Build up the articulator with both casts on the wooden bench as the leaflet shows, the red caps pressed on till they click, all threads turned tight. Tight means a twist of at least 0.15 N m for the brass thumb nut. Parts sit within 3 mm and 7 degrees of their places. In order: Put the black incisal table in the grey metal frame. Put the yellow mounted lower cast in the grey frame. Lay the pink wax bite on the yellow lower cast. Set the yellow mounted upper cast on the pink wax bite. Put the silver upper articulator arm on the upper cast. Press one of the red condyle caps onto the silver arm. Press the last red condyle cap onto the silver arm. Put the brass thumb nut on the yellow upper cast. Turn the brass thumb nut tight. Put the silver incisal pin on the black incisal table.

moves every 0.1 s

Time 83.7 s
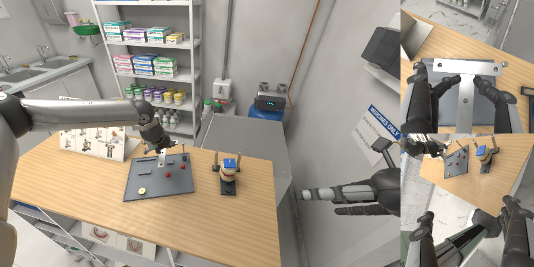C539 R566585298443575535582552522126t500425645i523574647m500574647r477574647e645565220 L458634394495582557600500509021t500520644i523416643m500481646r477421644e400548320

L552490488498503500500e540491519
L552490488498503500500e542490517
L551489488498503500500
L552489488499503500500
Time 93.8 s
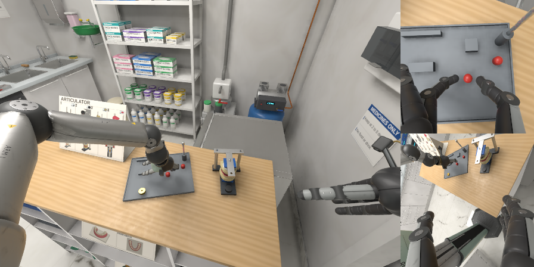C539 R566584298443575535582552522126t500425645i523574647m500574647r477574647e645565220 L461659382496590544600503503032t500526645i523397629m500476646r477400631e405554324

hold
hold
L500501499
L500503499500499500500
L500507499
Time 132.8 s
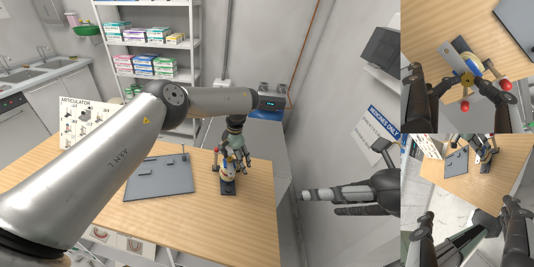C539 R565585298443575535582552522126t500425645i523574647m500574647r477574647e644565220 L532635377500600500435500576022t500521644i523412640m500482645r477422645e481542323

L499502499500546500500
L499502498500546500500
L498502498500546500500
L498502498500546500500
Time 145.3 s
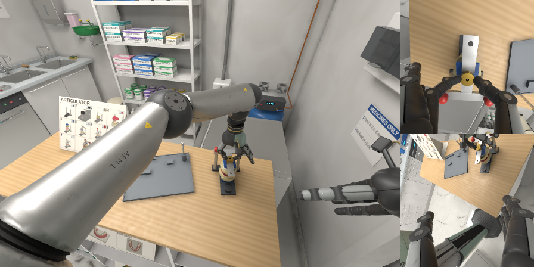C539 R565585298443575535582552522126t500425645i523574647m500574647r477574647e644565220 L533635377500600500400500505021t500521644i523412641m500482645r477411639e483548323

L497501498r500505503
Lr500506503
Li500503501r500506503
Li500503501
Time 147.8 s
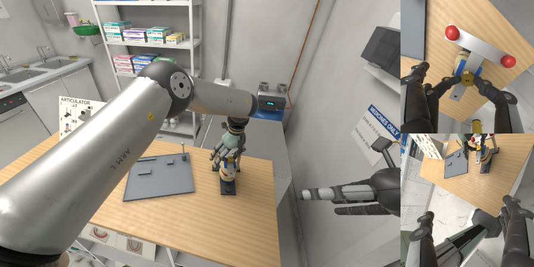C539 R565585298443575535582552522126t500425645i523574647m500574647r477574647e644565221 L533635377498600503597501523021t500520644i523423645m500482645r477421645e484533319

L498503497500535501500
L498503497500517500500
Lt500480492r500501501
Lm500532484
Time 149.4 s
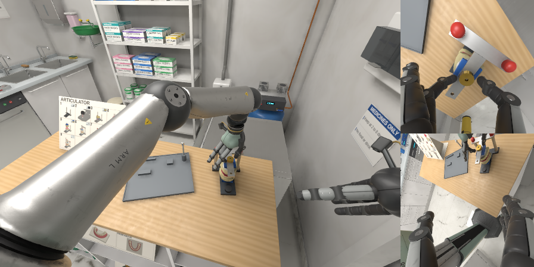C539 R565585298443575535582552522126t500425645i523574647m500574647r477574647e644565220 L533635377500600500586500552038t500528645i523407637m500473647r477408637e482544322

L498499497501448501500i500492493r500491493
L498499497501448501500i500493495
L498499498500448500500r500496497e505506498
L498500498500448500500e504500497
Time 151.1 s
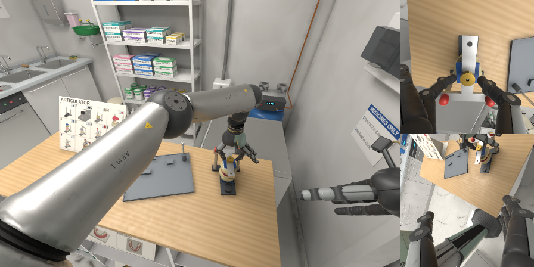C539 R565585298443575535582552522126t500425645i523574647m500574647r477574647e644565220 L533635377500600500400500509038t500529645i523398629m500472647r477397629e483548323

L497498497500501499500t500493500m500508500
L497498497t500490500m500506500
Lt500495500m500506500
Lm500505500
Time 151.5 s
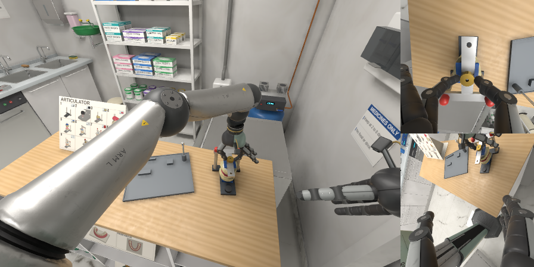C539 R565585298443575535582552522126t500425645i523574647m500574647r477574647e644565220 L533635376500600500400500510025t500522645i523398629m500479647r477397629e481547323

Lt500494498i500502502m500512496r500502501
Lt500486495i500505504m500523490r500504504
Lt500479491i500506505m500531484r500506505
L497499499i500506505m500529485r500506505
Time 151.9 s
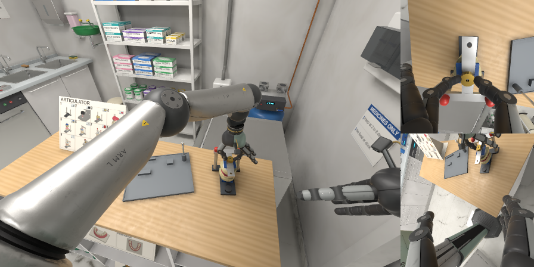C539 R565585298443575535582552522126t500425645i523574647m500574647r477574647e644565220 L533635376500600500400500510022t500521645i523401632m500482646r477400631e481547323

L497499500t500479491i500506505m500530485r500506505
L497500500i500506505r500506505
Li500506504r500507505
hold
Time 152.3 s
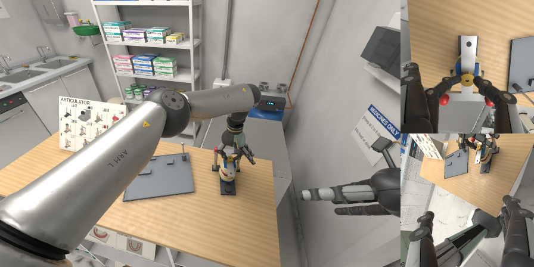C539 R565585298443575535582552522126t500425645i523574647m500574647r477574647e644565221 L533635377500600500400500510021t500521644i523409639m500482646r477408638e482547323

L497501498i500503502
Li500505503r500503502
hold
Lt500479491m500532484
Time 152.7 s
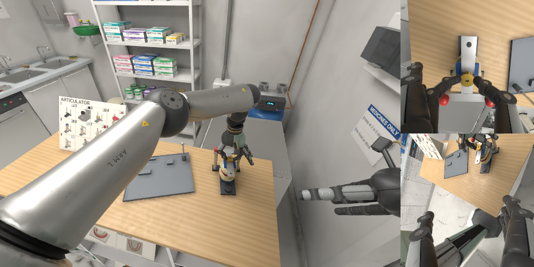C539 R565585298443575535582552522126t500425645i523574647m500574647r477574647e644565221 L533635377500600500400500510021t500520644i523413641m500481646r477412641e481547324

L498501499
L498501499500503500500t500478490i500502501m500533483
L498502498500519500500
L498502498500536500500
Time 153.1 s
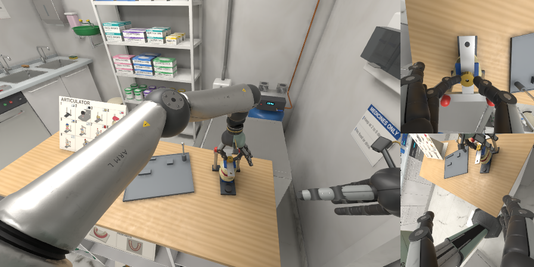C539 R565585298443575535582552522126t500425645i523574647m500574647r477574647e644565221 L533635377500600500402500521021t500520644i523416643m500481646r477413641e482547324

L498502499500544500500t500478491i500502501
L498502499500546500500
L498502498500547499500
L498502498500546499500
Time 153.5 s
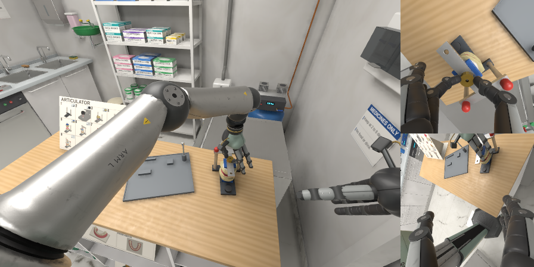C539 R565585298443575535582552522126t500425645i523574647m500574647r477574647e644565221 L533635377500600500436500577021t500520644i523418644m500481646r477413641e481543323

L498502498500546500500
L499502498500546500500
L499502498500547500500
L499503497500546500500
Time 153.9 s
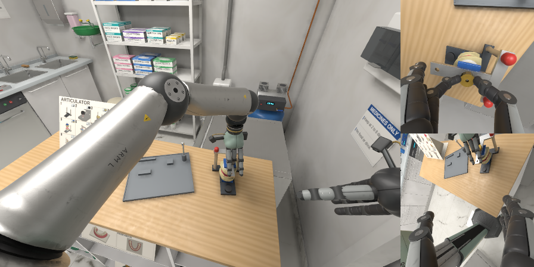C539 R565585298443575535582552522126t500425645i523574647m500574647r477574647e644565221 L532635377500600500499500600021t500520644i523418644m500481646r477413641e482538322

L499503497500546501500
L499502497500547501500
L499502497500546500500
L499503497500546500500
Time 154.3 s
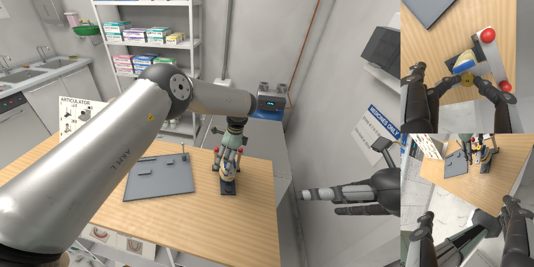C539 R565585298443575535582552522126t500425645i523574647m500574647r477574647e644565221 L533635377499600501556500583021t500520644i523418644m500482646r477413641e483534320

L499503497500546500500
L499503496500547500500
L499503496500546500500
L500504496501546501500
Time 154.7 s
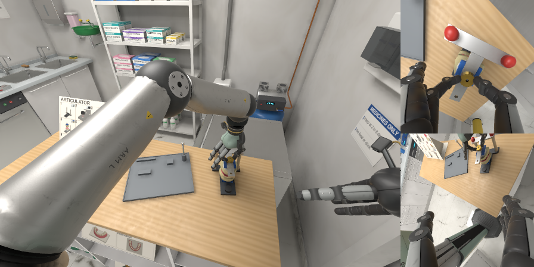C539 R565585298443575535582552522126t500425645i523574647m500574647r477574647e644565220 L533635377499600502598500522021t500520644i523418644m500482646r477413641e483533320

L499504496500534501500
L499503496500517500500
Li500501500
hold
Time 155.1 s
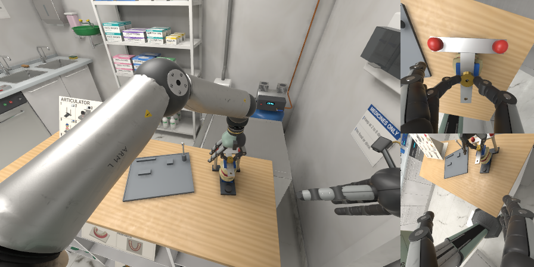C539 R565585298443575535582552522126t500425645i523574647m500574647r477574647e644565221 L533635377499600504600501491021t500520644i523418644m500482646r477413641e482532320

L498499499500500500500t500479492i500502501m500532485
L499499498t500490496i500500501m500516494
L499500497t500499500i500499500m500501500
L499500496499500500500t500501500m500499500
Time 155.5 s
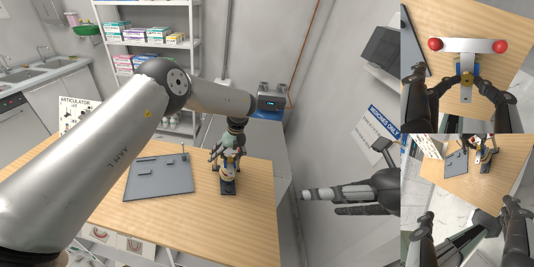C539 R565585298443575535582552522126t500425645i523574647m500574647r477574647e644565220 L533635377499600504600501491023t500521644i523418644m500480646r477413641e482532320

hold
L499500498498500500500t500501500
L499498499497500499500t500501500m500500499
L499498499497487499500t500505500i500497498m500495500r500498499e502518504
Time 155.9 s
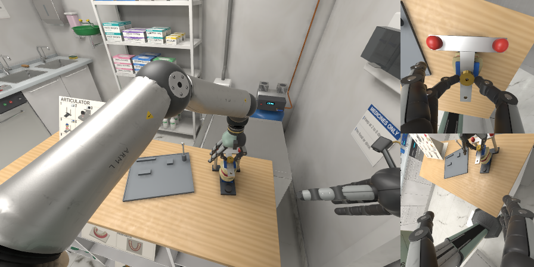C539 R565585298443575535582552522126t500425645i523574647m500574647r477574647e644565220 L533635377500600501600501491026t500523644i523418644m500478647r477413641e483533320

L499499500499466500500t500507500i500490494m500493500r500492494e501529507
L498500499500452500500t500505500i500485490m500493500r500489492e504534505
L497499499500448501500i500485489m500497500
L497500498500447501500
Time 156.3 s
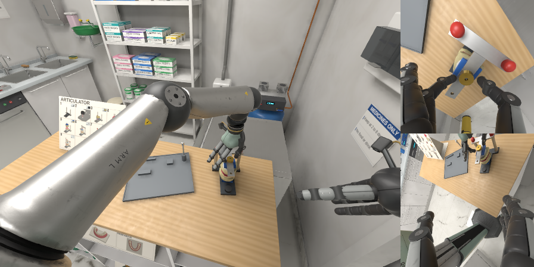C539 R565585298443575535582552522126t500425645i523574647m500574647r477574647e644565220 L533635377500600499586500552039t500528645i523405635m500472646r477405636e482544322

L498499497500448501500i500493494m500501500r500496496
L498499497500449501500r500496496e508509497
L498499498500449501500e507504497
L498499498500448501500r500498498e505503499
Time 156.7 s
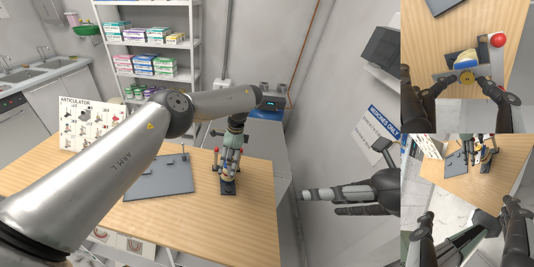C539 R565585298443575535582552522126t500425645i523574647m500574647r477574647e644565220 L533635377500600499525501597038t500529645i523398630m500472646r477403634e484547322

L498500498500447500500e502503499
L498500498501448501500r500497497e503501499
L497499498500448501500e504502499
L498499498500448500500r500495496e504505498
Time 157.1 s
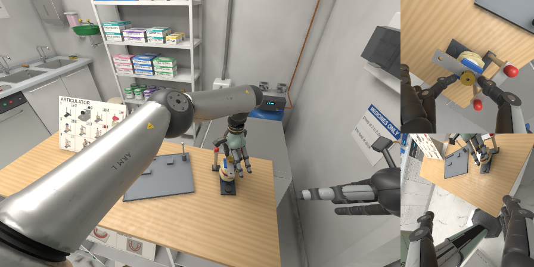C539 R565585298443575535582552522126t500425645i523574647m500574647r477574647e644565220 L533635377500600499449500586038t500529645i523398630m500472646r477405636e484547322

L498499498500447500500e503503498
L498500498500448501500e505502498
L497499498500448501500r500496497e504502498
L498499498500461501500r500496496
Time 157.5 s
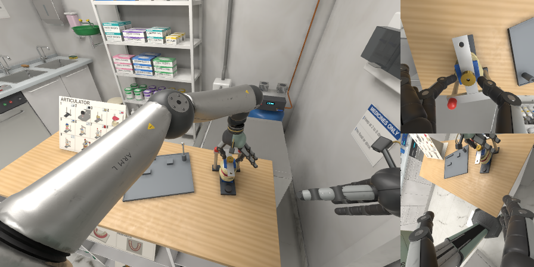C539 R565585298443575535582552522126t500425645i523574647m500574647r477574647e644565220 L533635377500600499406500534038t500529645i523398630m500472646r477401633e484547322

L498499498500483500500
hold
L497499498501500500500
hold
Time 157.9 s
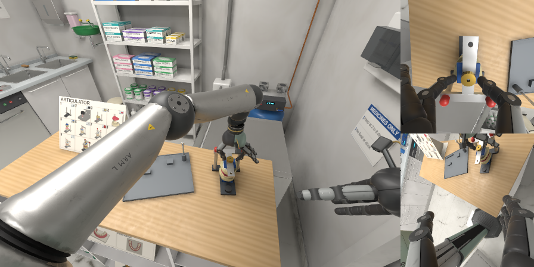C539 R565585298443575535582552522126t500425645i523574647m500574647r477574647e644565220 L533635377500600499400500509038t500529645i523398630m500472646r477398629e484548322

L497499498500500500500
hold
hold
Lt500497500m500504500
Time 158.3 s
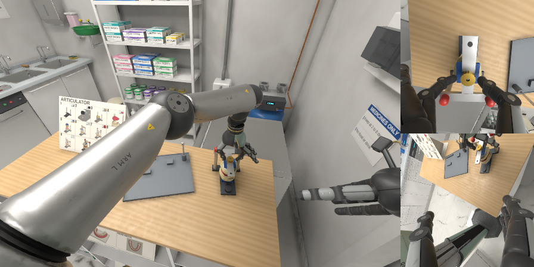C539 R565585298443575535582552522126t500425645i523574647m500574647r477574647e644565220 L533635377500600499400500509038t500529645i523398630m500472646r477398629e484548322

L497499497501500499500t500493500m500507500
L497498497t500490500m500510500
L496498498t500498500m500504499r500500501
Lt500492497i500503503m500514495r500503503
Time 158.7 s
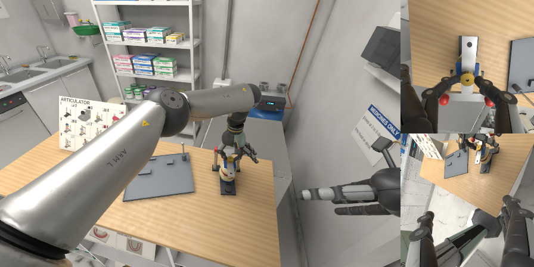C539 R565585298443575535582552522126t500425645i523574647m500574647r477574647e644565221 L533635377500600500400500509025t500523645i523398630m500479647r477397629e482547323

Lt500485494i500505505m500524489r500506505
Lt500481492i500506505m500529486r500508507
Li500506505m500527487r500507505
Lt500480492i500506505m500528487r500505503
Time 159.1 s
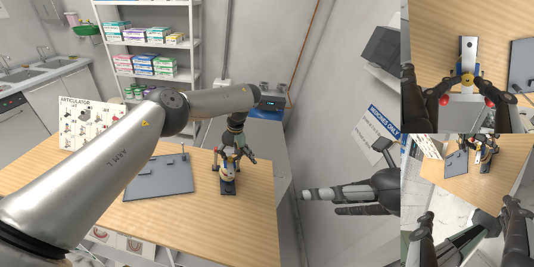C539 R565585298443575535582552522126t500425645i523574647m500574647r477574647e644565220 L533635377500600500400500509021t500521644i523404635m500482645r477406637e481547323

L497498499i500507505r500504503
L497498500r500507504
L498500500t500481493
L498501498r500503502
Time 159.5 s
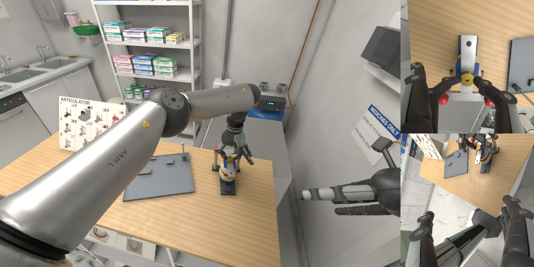C539 R565585298443575535582552522126t500425645i523574647m500574647r477574647e644565220 L533635377500600500400500509021t500520644i523414642m500481645r477414642e482547323

Lr500504502
hold
Lr500502501
Lr500502501
Lt500480492m500530486r500502501
L498501498m500531485
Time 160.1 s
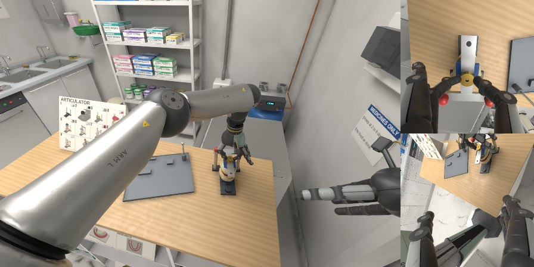C539 R565585298443575535582552522126t500425645i523574647m500574647r477574647e644565221 L533635377500600500400500509021t500520644i523415642m500481645r477419644e482547323

L498502498500504500500
L498502498500520500500
L498502498500537500500
L498502498500545499500
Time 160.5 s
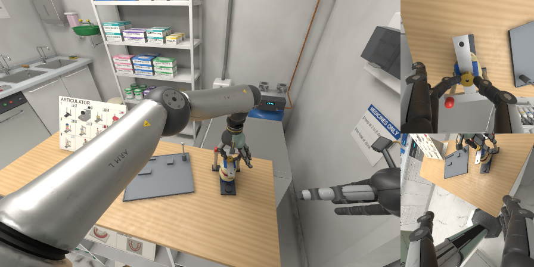C539 R565585298443575535582552522126t500425645i523574647m500574647r477574647e644565221 L533635377500600500407500536021t500520644i523415642m500481645r477419644e482546323

L498502498500546499500
L498502498500546500500
L498502498500546500500
L499502498500546500500
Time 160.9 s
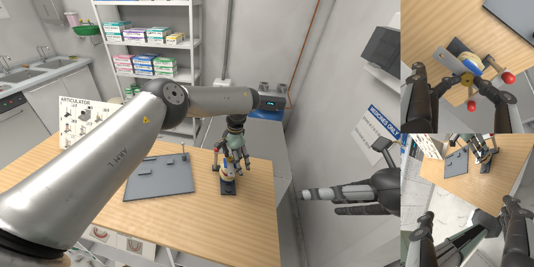C539 R565585298443575535582552522126t500425645i523574647m500574647r477574647e644565221 L532635377500600500451500587021t500520644i523415642m500481645r477419644e481541323

L499502498500546500500
L498502498500547500500
L498503497500546500500
L499503497500546500500
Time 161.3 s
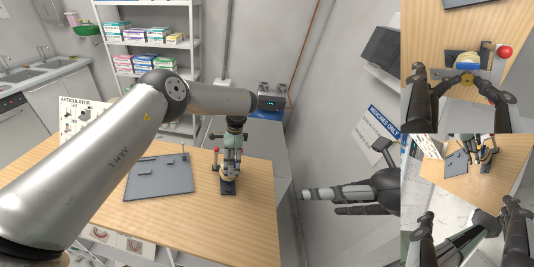C539 R565585298443575535582552522126t500425645i523574647m500574647r477574647e644565221 L532635377500600501516499599021t500520644i523415642m500482645r477419644e482537322

L499502497500547501500
L499503497500546501500
L499503498500546501500
L499503497500546500500
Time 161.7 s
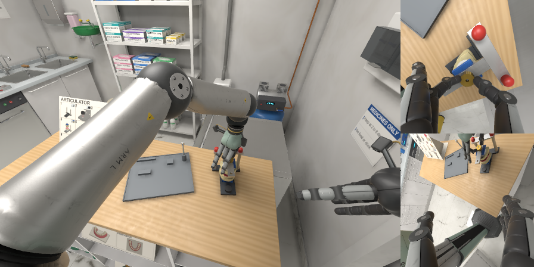C539 R565585298443575535582552522126t500425645i523574647m500574647r477574647e644565221 L533635377499600502569500572021t500520644i523415642m500481645r477419644e483534320

L499503497500546500500
L499504497500546501500
L499504497501546501500
L499504497501533500500
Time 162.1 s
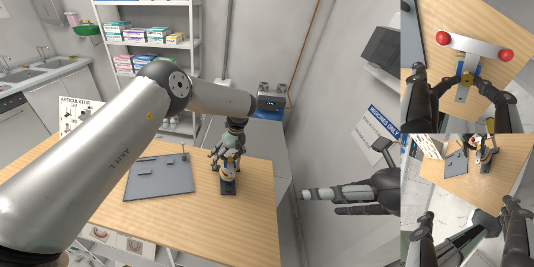C539 R565585298443575535582552522126t500425645i523574647m500574647r477574647e644565221 L533635378499600504600501504021t500520644i523415642m500481645r477419644e483533320

L498504497500515500500
Lt500479491i500497498r500501500
hold
L499499499500500500500t500481493i500496498m500529487r500501500
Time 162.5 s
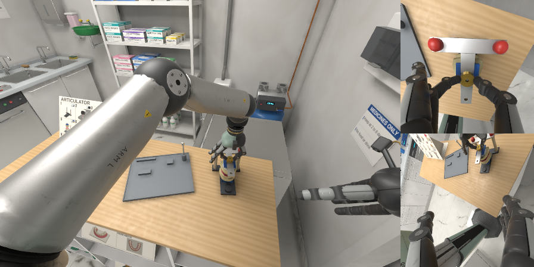C539 R565585298443575535582552522126t500425645i523574647m500574647r477574647e644565221 L533635378500600504600501491021t500520644i523415642m500481645r477421645e482532320

Lt500492497i500498499m500514495
L498500497t500501500i500501500m500501500r500499500
Li500502501m500500499
L498500497499500500500t500501500m500500499
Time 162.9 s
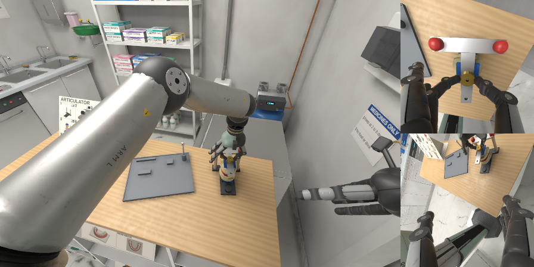C539 R565584298443575535582552522126t500425645i523574647m500574647r477574647e644565221 L533635377500600504600501491024t500522644i523415642m500480646r477420644e482532320

L499499498498500500500m500499500
L499499499496499499500t500502500i500497499m500498500r500497499
L499499500497484499500t500505500i500495497m500494500r500494497e503522505
L499499500499463500500t500506501i500490493m500493501r500489493e502532507
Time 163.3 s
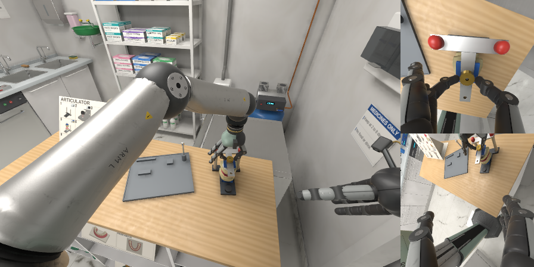C539 R565585298443575535582552522126t500425645i523574647m500574647r477574647e644565221 L533635377500600500600500500029t500524644i523412640m500477646r477417643e482536321

L498499499500450500500i500494496m500496501r500490493e504534505
L497499498500447501500i500490492r500489492
L497500498499447501500i500492493r500489491
L498500498500447501500i500494495r500491493
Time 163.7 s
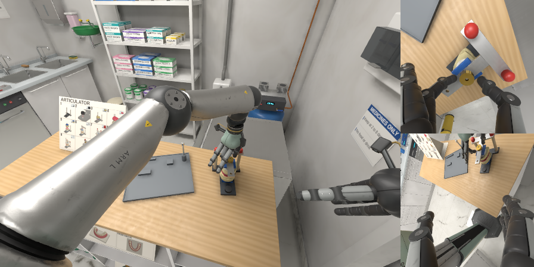C539 R565585298443575535582552522126t500425645i523574647m500574647r477574647e644565220 L533635377500600499571500571038t500528645i523402633m500473647r477404634e483547323

L498499498500448501500i500496496e507508498
L498499497500447501500i500497498r500497498e504501498
L497499498500447501500r500499499e503500499
L497499498501448501500
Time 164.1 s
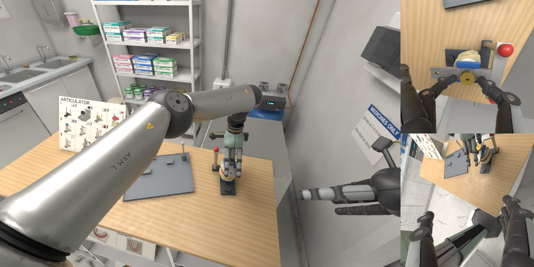C539 R565584298443575535582552522126t500425645i523574647m500574647r477574647e644565221 L533635377500600499509501600038t500529645i523398630m500473647r477397629e484547322

L498499498501448501500e504503499
L498500498500447500500e502501499
L498499498500447500500r500498498e502501500
L497499498500446500500e503502497
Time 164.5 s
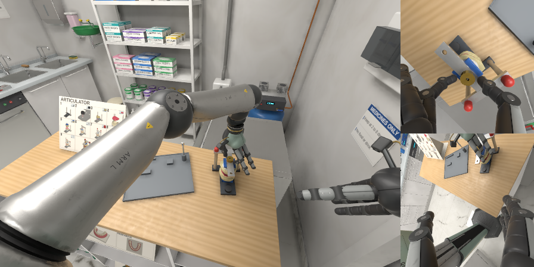C539 R565585298443575535582552522126t500425645i523574647m500574647r477574647e644565221 L533635377500600500428500569038t500529645i523397629m500473647r477402633e483547323

L498499498500447501500e505502499
L498499498500447501500r500497498e506503498
L498499498500463500500
L498499498500484500500r500496496
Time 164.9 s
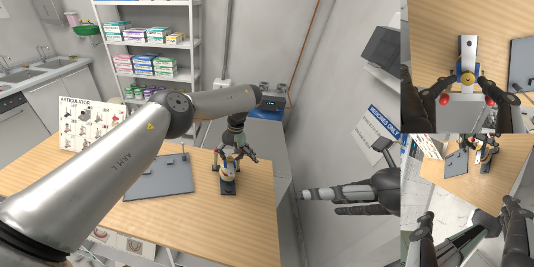C539 R565584298443575535582552522126t500425645i523574647m500574647r477574647e644565220 L533635377500600499400500510038t500529645i523397629m500473647r477401632e484548322

Lr500497497
hold
Lt500499500
L497499498t500496500m500504500
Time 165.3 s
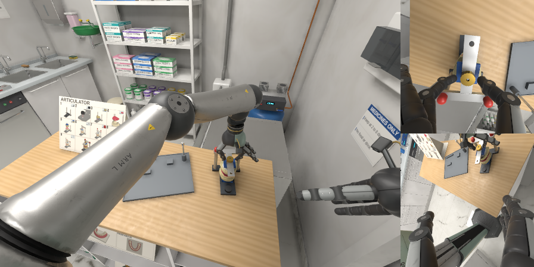C539 R565585298443575535582552522126t500425645i523574647m500574647r477574647e644565220 L533635377500600499400500503037t500528645i523397629m500473647r477398629e484548322

L496499497501500499500t500492500m500508500
L496498497t500495500m500510500
Lt500495500m500505500
Lt500499500m500501500
